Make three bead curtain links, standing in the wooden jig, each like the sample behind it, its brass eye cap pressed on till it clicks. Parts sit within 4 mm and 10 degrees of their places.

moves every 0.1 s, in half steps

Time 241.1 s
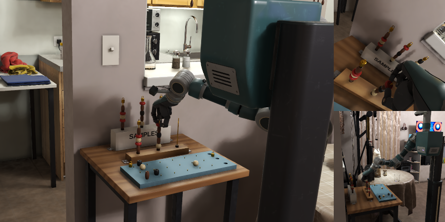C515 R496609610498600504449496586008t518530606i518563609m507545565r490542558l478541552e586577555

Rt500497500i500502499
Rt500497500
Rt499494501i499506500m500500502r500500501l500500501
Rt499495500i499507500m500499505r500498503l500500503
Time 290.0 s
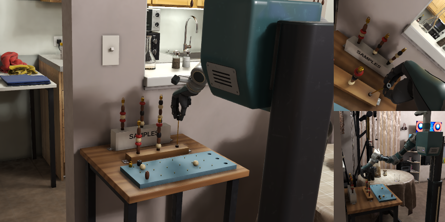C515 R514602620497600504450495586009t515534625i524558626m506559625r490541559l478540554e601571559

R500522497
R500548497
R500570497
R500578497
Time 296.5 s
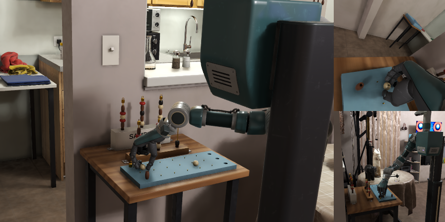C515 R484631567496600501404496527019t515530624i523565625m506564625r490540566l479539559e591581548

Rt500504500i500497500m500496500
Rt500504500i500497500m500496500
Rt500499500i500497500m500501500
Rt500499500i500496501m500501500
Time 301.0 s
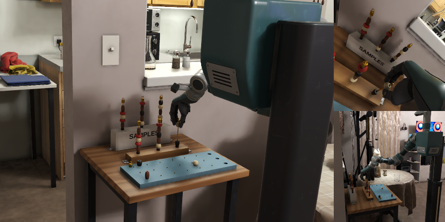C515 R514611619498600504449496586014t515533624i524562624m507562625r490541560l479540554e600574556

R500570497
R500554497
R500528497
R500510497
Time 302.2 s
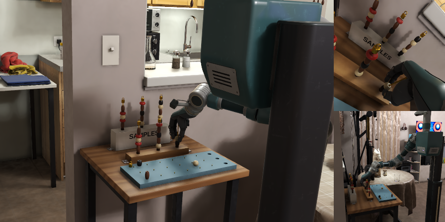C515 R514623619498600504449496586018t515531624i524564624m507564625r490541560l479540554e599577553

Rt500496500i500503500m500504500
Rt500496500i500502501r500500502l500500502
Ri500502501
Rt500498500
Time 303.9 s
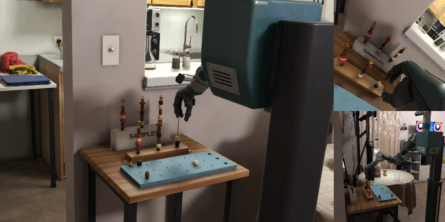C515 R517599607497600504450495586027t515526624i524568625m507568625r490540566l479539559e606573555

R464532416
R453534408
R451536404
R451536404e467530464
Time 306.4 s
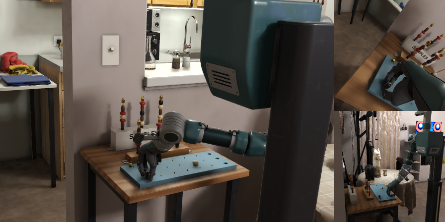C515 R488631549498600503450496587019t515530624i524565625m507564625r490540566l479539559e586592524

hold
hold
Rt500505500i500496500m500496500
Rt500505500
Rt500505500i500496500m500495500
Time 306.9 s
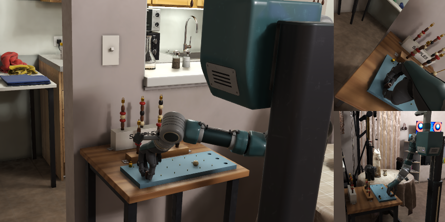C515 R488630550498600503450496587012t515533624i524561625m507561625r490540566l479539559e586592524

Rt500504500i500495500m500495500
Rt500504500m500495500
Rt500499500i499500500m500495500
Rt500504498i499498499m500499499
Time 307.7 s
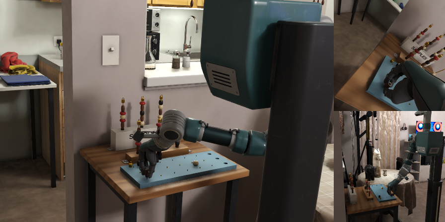C515 R488628550498600504450496587006t515536624i524559625m507557625r490540563l479539557e586592525

R500460503r500501498l500501498
R509452521e500492524
R521450549e511486540
R530452572e521484547
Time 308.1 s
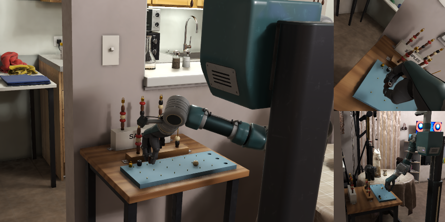C515 R491618557498600503450496587006t515536624i524559625m507557625r491541561l478540555e586590529

R535456581e524482549
R537456583e526478550
R534458583e527476548
R534458583e525474547
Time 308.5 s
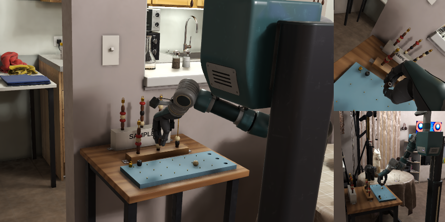C515 R499609576498600503450496587006t515536624i524559625m507557625r491541561l478540555e592586540

R536458584
R536458584503500500500
R536458584
R536456584
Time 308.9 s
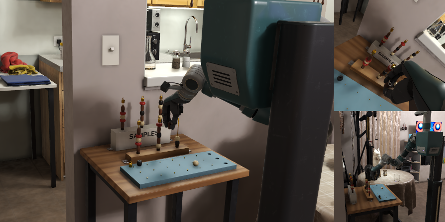C515 R507601595498600504450495587006t515536624i524559625m507557625r491541561l478540555e597580549

R536456584
R533460582
R528466578
R520474568
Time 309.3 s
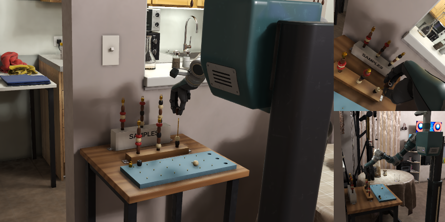C515 R514593613498600504450496586006t515536624i524559625m507557625r491541561l478540555e599573557

R512486553
R504494532
hold
R498498499
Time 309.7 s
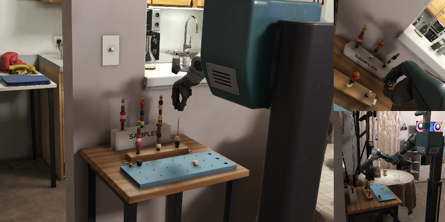C515 R515592619498600504450496586006t515536624i524559625m507557625r491541561l478540555e599571560

hold
hold
hold
R500510497
R499518494
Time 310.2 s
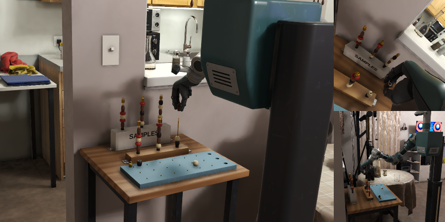C515 R515593619498600504450496587006t515536624i524559625m507557625r491541561l478540555e599571560

R499522494
R501522496
R501522498
R500516500
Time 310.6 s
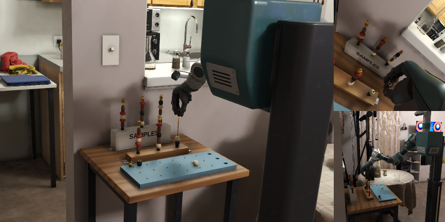C515 R515598619498600504450496587006t515536624i524559625m507557625r491541561l478540555e599572558

R499512502
R500510500
R500510497
R500508497
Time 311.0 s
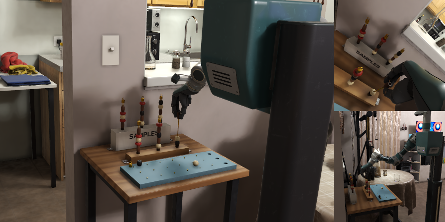C515 R515601620498600504450495586006t515536624i524559625m507557625r491541561l478540555e599573558

R500506497
hold
hold
hold
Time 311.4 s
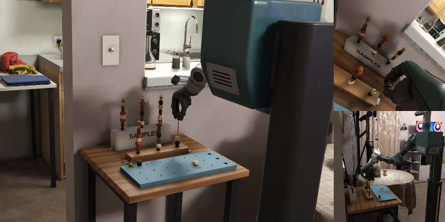C515 R515602620498600504450496587006t515536624i524559625m507557625r491541561l478540555e599573557

R500516497
R500536497e506504495
R500554497
R501560498
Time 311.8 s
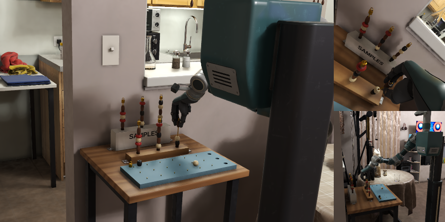C515 R515610620498600504450496587006t515536624i524559625m507557625r491541561l478540555e600574556

R498556496
R498542496
R500522497
hold
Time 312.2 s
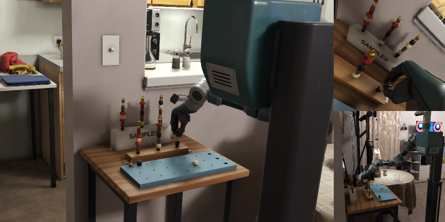C515 R515618619498600504450496586006t515536624i524559625m507557625r491541561l478540555e600576553

hold
hold
Rt502503500
Rt501501500i500499500
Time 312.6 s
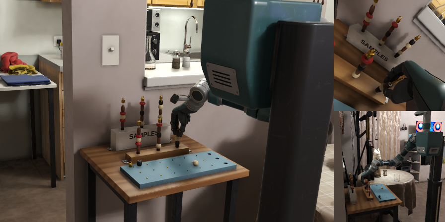C515 R515618620498600504450495586007t515535624i524559625m507557625r491541561l478540555e600576553

Rt500499500i500501500m500501500
Ri500502500m500502500
Rt500498500i500502500m500503500
Rt500497500i500503500m500503500
Rt500494500i500505500m500506500r500500501l500500501
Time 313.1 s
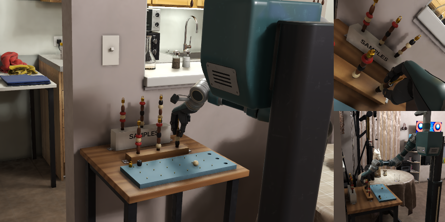C515 R515618620498600504450496586012t515533624i524561626m507560625r491541561l478540555e600576553

Rt500493500i500507500m500508501r500500502l500500502
Rt500494500r500499503l501499503
Rm500504500r500499503
Rl500500502
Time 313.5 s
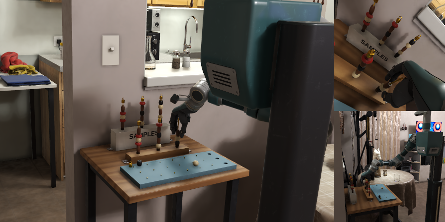C515 R515618620498600504450495586027t515526624i524568626m507568625r491540565l479539558e600576553

Rr499500502l500500501
Rl500500501
Rr500500501
R500494497
R500478497
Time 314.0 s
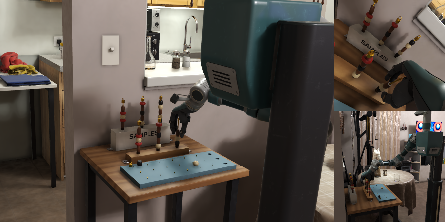C515 R515617619498600504450496586028t515526624i524568626m507568625r490540566l479539560e600576553

R500456497
R498428496
R499412494
R507422483500498500500
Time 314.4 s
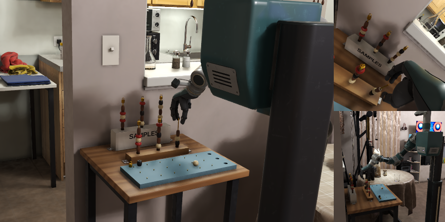C515 R515602619498600504450495586028t515525624i524568626m507568625r490540566l479539560e600574557

R515446472
R518472468500490500500
R515490472498480499500
R510502475498472499500
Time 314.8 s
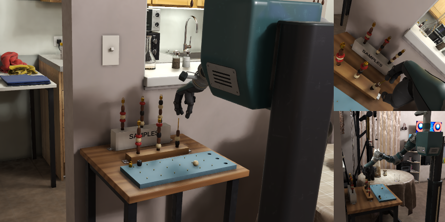C515 R519597613498600504441496581028t515525624i524568626m507568625r490540566l479539560e606572557

R509508477500468500500
R511516471500466500500
R512522462500464500500
R515530454500464500500
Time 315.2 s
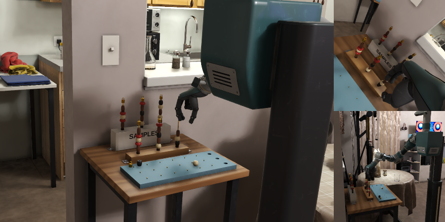C515 R521601607497600503422496563028t515525624i524568626m507568625r490540566l479539560e614569556

R516534450500464500500
R517538446500464500500
R516540443500466500500
R516540443500466500500
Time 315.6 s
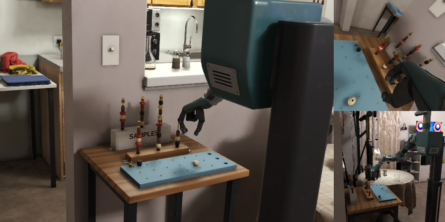C515 R525609595496600502409495540028t515525624i524568626m507568625r490540566l479539560e623567552

R518542444500464500500
R518542444500464500500
R518542444498466499500
R512540455498474499500
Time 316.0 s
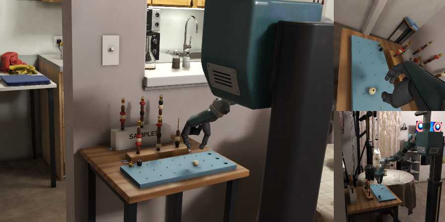C515 R529619583496600501401496515028t515525624i524568626m507568625r490540566l479539560e630564550

R509534467500482500500
R504520483
R502506494
hold
hold
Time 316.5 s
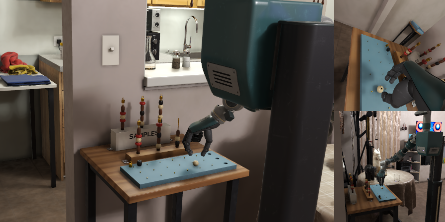C515 R530623581496600501401496510028t515525624i524568626m507568625r490540566l479539560e631564548

R500512497500498500500
R501526496
R501534496
R500532497
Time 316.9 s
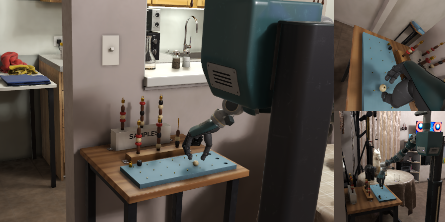C515 R530627580496600501400496509028t515525624i524568626m507568625r490540566l479539560e630566548

R500528497
R500520497
R500510497
R500502497500500500500
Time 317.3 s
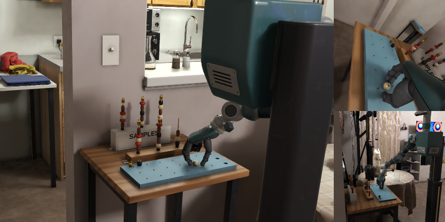C515 R530632580496600501400496509028t515525624i524568626m507568625r490540566l479539560e629567547

hold
hold
Rt500505500i500494500m500495500
hold
Rt500505500i500494500m500495500
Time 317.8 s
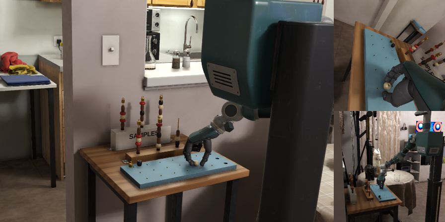C515 R530632580496600500400496509020t515529624i524563626m507564625r490540566l479539560e629567547

Rt500505500i500494500m500495500
Rt500505500i500494500m500495500
Rt500506500i500494500m500495500
Rt501504499i499498499m500499499
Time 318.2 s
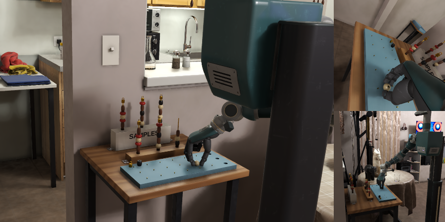C515 R530631580496600500400496509014t515530625i525558626m507560626r490540566l479539560e629567547

Rt501508497i499497498m499498498r500500497l500500498
R498496499
R498486496t501509498i499496499m500496499r500500497l501500497
R498468499500502500500t500506499r500500497
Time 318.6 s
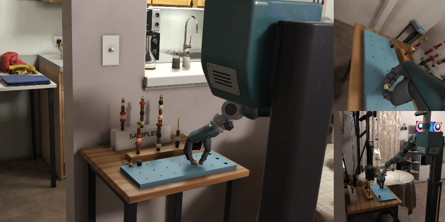C515 R530630580496600500401496509013t515531624i524558626m506561625r490540563l479539557e629567547

R498454503500506500500l500501498
R494446513500512500500r500501498
R487448525500522500500i500497499
R483452534500530500500
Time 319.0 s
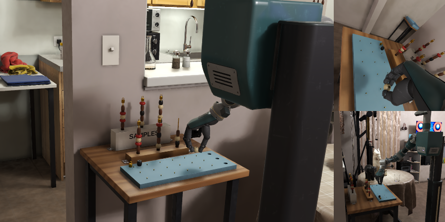C515 R529619585496600501402496522013t515530625i524557625m507560625r490541561l478540555e630565549

R481456538500534500500
R482460539500534500500
R484462540500534500500
R482462539502534501500
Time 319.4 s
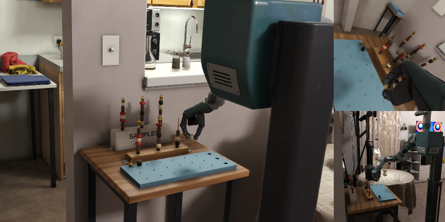C515 R525610594496600501411496546013t515530625i524557625m507560625r490541561l478540555e625568550

R482460539502536501500
R483462537500534500500
R482462539500534500500
R482462539501534498500
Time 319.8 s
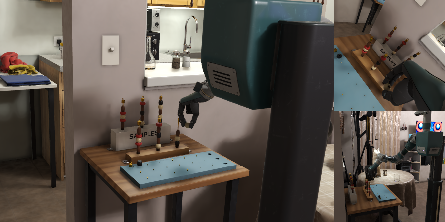C515 R521602603496600502426496567013t515530625i524557625m507560625r490541561l478540555e617571552

R482460539501534498500
R481462541500534500500
R479464547500534500500
R479472547500528500500
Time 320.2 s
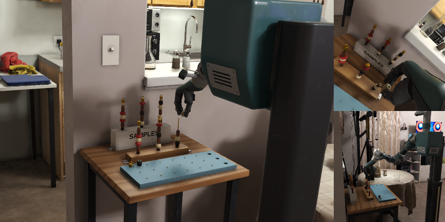C515 R517595614497600503445496584013t515530625i524557625m507560625r490541561l478540555e605572557

R478484541503516500500
R486494527503506500500
R493496510
R498498499500500500500
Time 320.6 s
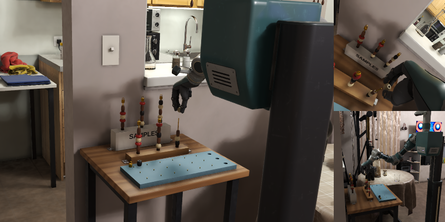C515 R515593619498600504449496586013t515530625i524557625m507560625r490541561l478540555e599571560

hold
hold
R497510498
R494522498
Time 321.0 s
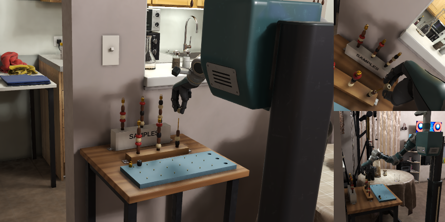C515 R514595619498600503449496586013t515530625i524557625m507560625r490541561l478540555e599572559

R496526499
R497522500
R498516503
R499512502
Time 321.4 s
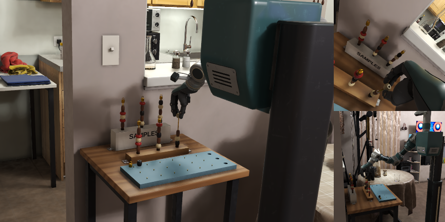C515 R514600620498600503449496586013t515530625i524557625m507560625r490541561l478540555e598573558

R500512500
R500510497
R498506496
hold
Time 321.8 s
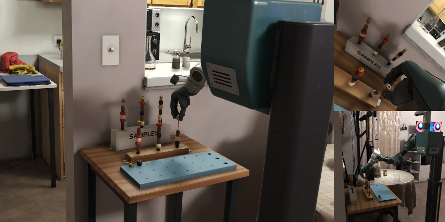C515 R514602620498600503449496586013t515530625i524557625m507560625r490541561l478540555e598573558

hold
hold
R500518497
R500538497
R500548497
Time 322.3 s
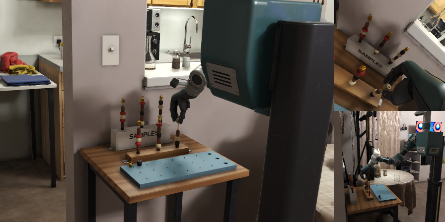C515 R514606620498600503449496586013t515530625i524557625m507560625r490541561l478540555e598574556

R500542497
R500524497
hold
hold
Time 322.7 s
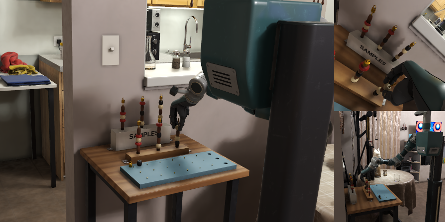C515 R513612620498600503449496586013t515530625i524557625m507560625r490541561l478540555e598576555

Rt501505499i499499500m499497499
R500500497t500502500i500499500m500499500
Rt500499500i500501500m500501500
Rt500499500
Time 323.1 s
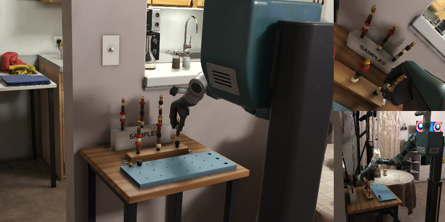C515 R513612620498600503449496586014t515530625i524558626m507561626r490541561l478540555e598576554

Rt500498500i500502500m500502500
Rt500498500i500503500m500503500
Rt500495500i500507500m500506500r500500501l500500501
Ri500508500m500506500r500500502l500500502
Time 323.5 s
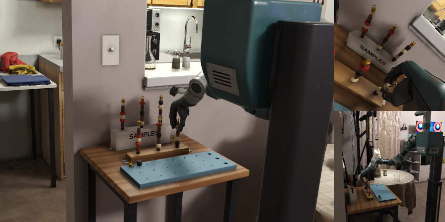C515 R513612620498600503449496586021t515527625i524562626m507565625r490541561l478540555e598576554

Rt500498500r500499504l501499503
hold
Ri499501500l500500502
Rr500500502l500500501
hold
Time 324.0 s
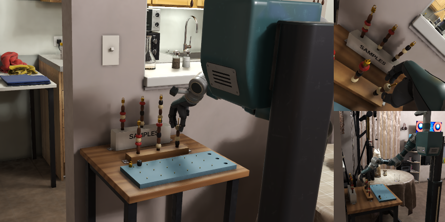C515 R513612620498600503449496586029t515524625i523568626m507569626r491540566l479539559e598576554

hold
R500494497
R500476497
R502456497
R511444495
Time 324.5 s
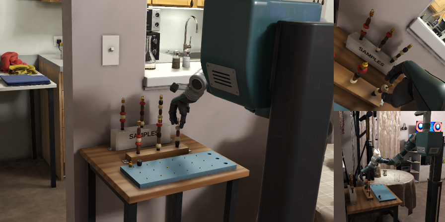C515 R514607620498600504449496586029t515524625i523568626m507569626r491540566l479539559e599575556

R521446491
R533464474e540490499
R535490454e549498483
R511512436
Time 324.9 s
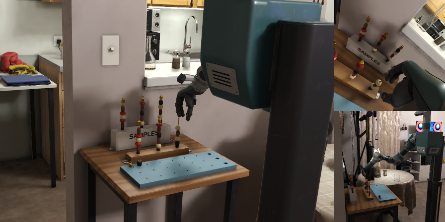C515 R520600615497600504449496586029t515524625i523568626m507569626r491540566l479539559e606573555

R477526429
R445534429
R425536432501502498500
R418538432
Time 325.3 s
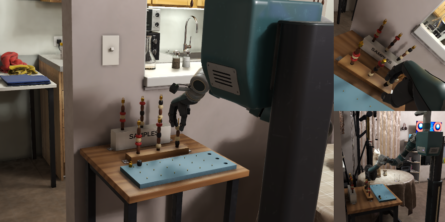C515 R511606600498600504450495586029t515524625i523568626m507569626r491540566l479539559e600579549

R420538433
R420538433
R420538433e438518473
R421538434e438514473
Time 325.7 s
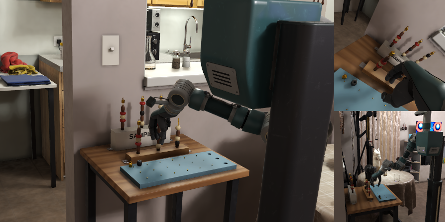C515 R493615586498600504450496587029t515524625i523568626m507569626r491540566l479539559e586585542

R425536440e439512472
R443534452499500502500e454510475
R463528469e470506484
R484516484
